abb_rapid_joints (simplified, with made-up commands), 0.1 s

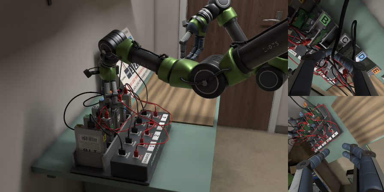R joints 22 5 137 61 -102 138, 471 -223 309, 27 27 -92, -52 -76 -38, 31, tips 0 -25 145, 12 24 147, -12 24 147. L joints -18 44 60 18 -71 142, 730 -9 184, 3 10 -99, 60 -79 -6, 12, tips 0 2 143, 12 -12 143, -12 -43 147. Torso joints 722. Base. Camera 329 954 690, 24 -87 -43, -97 -25 -2
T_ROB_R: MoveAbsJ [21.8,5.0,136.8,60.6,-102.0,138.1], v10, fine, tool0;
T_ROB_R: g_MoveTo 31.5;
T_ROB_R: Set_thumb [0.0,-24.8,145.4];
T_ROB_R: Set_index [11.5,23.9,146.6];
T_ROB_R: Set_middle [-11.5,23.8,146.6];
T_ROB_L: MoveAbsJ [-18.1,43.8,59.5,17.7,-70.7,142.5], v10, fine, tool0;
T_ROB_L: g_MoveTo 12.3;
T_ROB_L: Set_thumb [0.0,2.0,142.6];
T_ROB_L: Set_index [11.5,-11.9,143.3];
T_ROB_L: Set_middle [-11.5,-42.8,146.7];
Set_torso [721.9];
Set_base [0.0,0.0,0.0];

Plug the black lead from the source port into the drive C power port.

T_ROB_R: g_MoveTo 31.3;
T_ROB_R: Set_thumb [0.0,-24.8,145.1];
T_ROB_R: Set_index [11.5,23.8,146.2];
T_ROB_R: Set_middle [-11.5,23.9,146.2];
T_ROB_L: MoveAbsJ [-18.0,43.8,59.8,17.6,-71.1,142.6], v20, fine, tool0;
T_ROB_L: g_MoveTo 0.1;
T_ROB_L: Set_thumb [0.0,-20.2,128.1];
T_ROB_L: Set_index [11.5,16.2,126.9];
Set_base [0.0,0.1,0.0];
